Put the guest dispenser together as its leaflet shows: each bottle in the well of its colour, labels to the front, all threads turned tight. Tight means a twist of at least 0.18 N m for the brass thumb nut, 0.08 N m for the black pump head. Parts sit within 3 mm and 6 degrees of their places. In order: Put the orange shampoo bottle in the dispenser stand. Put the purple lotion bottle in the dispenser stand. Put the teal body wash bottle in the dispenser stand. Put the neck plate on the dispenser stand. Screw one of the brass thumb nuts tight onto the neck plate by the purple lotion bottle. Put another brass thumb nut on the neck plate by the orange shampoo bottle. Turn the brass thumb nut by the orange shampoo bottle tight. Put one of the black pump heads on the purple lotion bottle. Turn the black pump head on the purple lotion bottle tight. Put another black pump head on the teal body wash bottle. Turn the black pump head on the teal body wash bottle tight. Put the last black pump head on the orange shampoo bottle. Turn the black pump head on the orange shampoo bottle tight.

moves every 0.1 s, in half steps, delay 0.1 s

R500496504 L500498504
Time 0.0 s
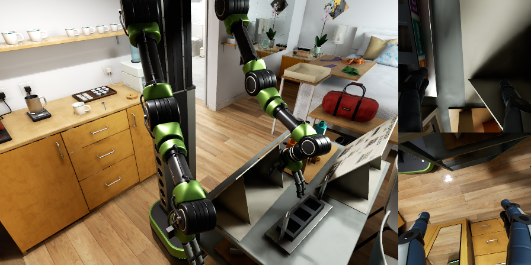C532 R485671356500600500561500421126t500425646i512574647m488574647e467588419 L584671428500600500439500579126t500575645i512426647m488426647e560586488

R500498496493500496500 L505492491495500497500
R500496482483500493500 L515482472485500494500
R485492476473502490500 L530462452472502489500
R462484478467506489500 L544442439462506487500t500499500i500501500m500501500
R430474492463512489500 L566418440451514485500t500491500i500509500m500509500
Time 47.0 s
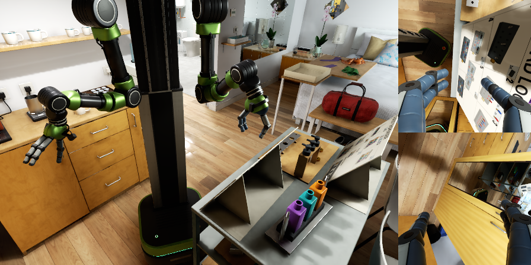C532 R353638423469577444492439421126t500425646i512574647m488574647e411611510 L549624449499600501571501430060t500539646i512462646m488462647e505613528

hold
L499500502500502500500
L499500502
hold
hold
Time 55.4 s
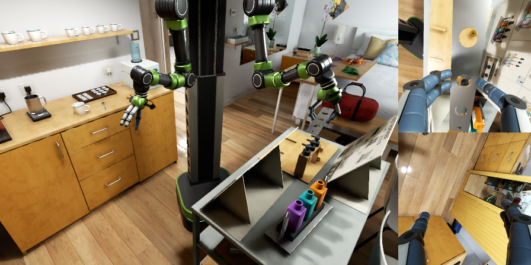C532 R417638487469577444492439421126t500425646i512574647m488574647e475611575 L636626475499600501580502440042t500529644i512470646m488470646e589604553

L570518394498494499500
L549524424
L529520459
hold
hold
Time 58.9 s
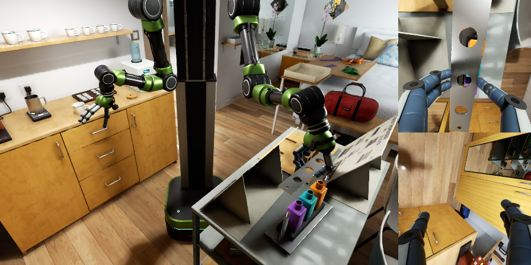C532 R372638493456577454472439426126t500425646i512574647m488574647e451611563 L590631399500600501564501423042t500529644i512470646m488470646e560592494

L506550467
L503560481
L500560491500500500500
L499544497t500480494
hold
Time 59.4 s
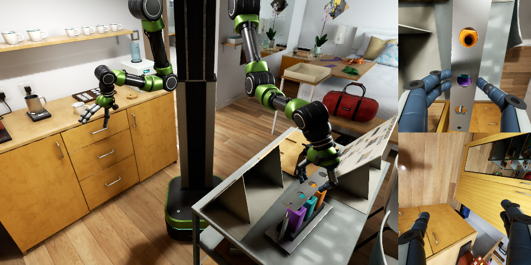C532 R372638493456577454472439426126t500425646i512574647m488574647e451611563 L591642393499600501564501423042t500529644i512470646m488470646e561589490

hold
hold
hold
hold
hold
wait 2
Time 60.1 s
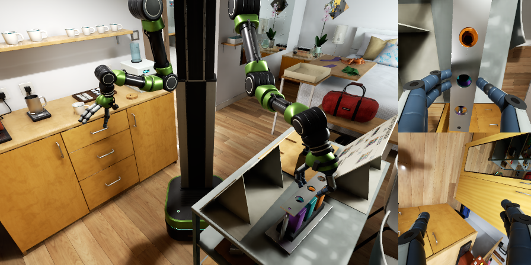C532 R372638493456577454472439426126t500425646i512574647m488574647e451611563 L591644393499600501564501423042t500529644i512470646m488470646e561589490

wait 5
L501500503499500502500
L501504503
L501508503
L501510503502500501500
L501512503
L499512502
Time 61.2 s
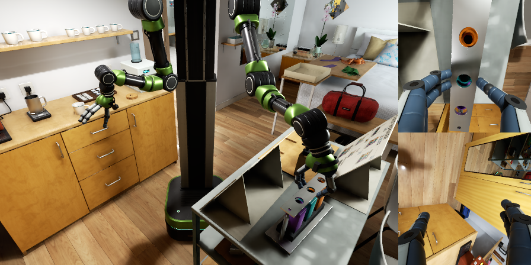C532 R372638493456577454472439426126t500425646i512574647m488574647e451611563 L591646393498600502564502423042t500529644i512470646m488470646e561589490

L499512502
L498512504
L498512504
L498512504
L499512502
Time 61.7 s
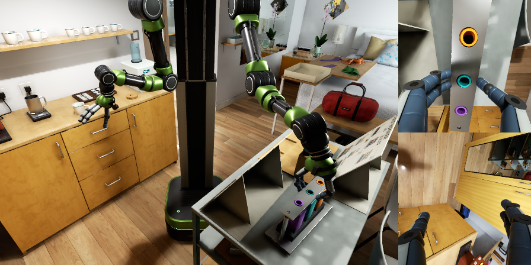C532 R372638493456577454472439426126t500425646i512574647m488574647e451611563 L591649393498600502564502423042t500529644i512470646m488470646e561588490

L499512502
L501512503
L501512503
L501512503
L499510502
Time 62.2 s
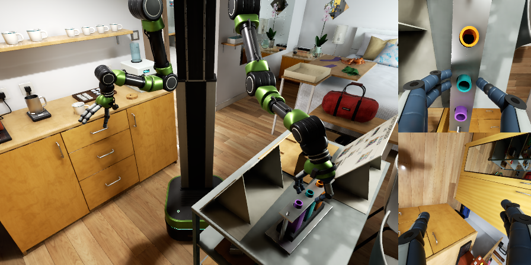C532 R372638493456577454472439426126t500425646i512574647m488574647e451611563 L591652393498600502564502423042t500529644i512470646m488470646e561588490

L499506502
hold
L498500504
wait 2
L498500504500502500500t500486497i500514497m500514497
Lt500496499i500504499m500504499
Lt500501500i500499500m500499500
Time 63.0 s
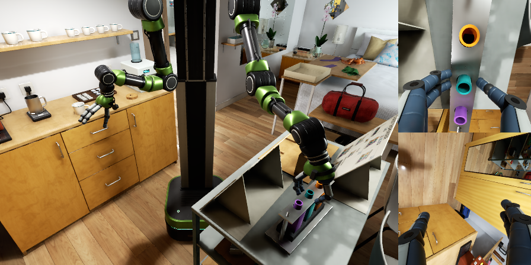C532 R372638493456577454472439426126t500425646i512574647m488574647e451611563 L591653393498600502564502423042t500529645i512470646m488470646e561588489

Lt500502500i500498500m500497500
Lt500502500i500496500m500496500
Lt500504500i500495500m500495500
Lt500505500i500496500
Lm500498500
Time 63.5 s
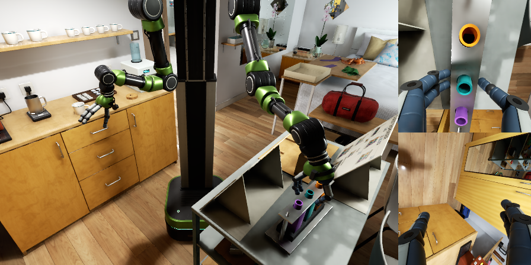C532 R372638493456577454472439426126t500425646i512574647m488574647e451611563 L591653393498600502564502423053t500535645i512465646m488465646e561588490

hold
hold
L501474503500496500500t500496501i500504501m500504501
L503452504500488500500m500505501
L510436515500462500500t500496500i500505500m500505500
L519436528501432498500t500495500i500505500m500506500
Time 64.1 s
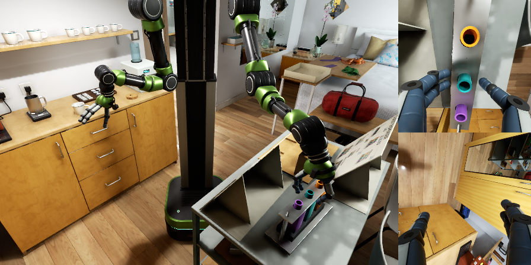C532 R372638493456577454472439426126t500425646i512574647m488574647e451611563 L591649393498600502566502425049t500533646i512467647m488467647e561588490

L536444547501404498500t500495500i500505500
L549454562501386498500t500496499i500503499m500503499
L560466575502376496500t500489497i500509498m500509498
L568476586502372496500t500497499i500503499m500503499
L573484593497372496500t500493499i500506499m500506499
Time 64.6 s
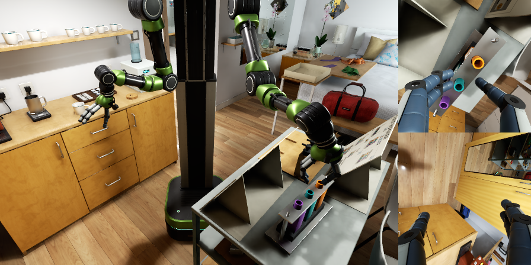C532 R372638493456577454472439426126t500425646i512574647m488574647e451611563 L599640403498600500599502484032t500524644i512475645m488475646e563588490

L580490597493372496500t500505502i500497501m500497501
L591494594479376493500
L602498590466380491500m500496501
L610498588451386490500
L610496588440390489500
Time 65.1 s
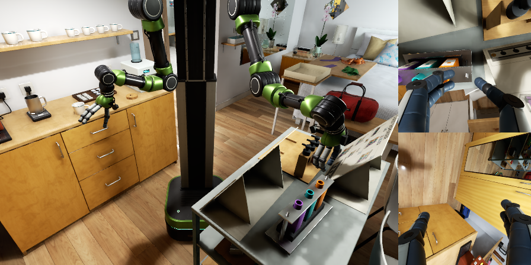C532 R372638493456577454472439426126t500425646i512574647m488574647e451611563 L616638420505599487577505563037t500528645i512473646m488474646e569593498

L602496590436392493500
L590496591435392499500
L576496588437392507500
L564496584438390515500
L553498580440390523500
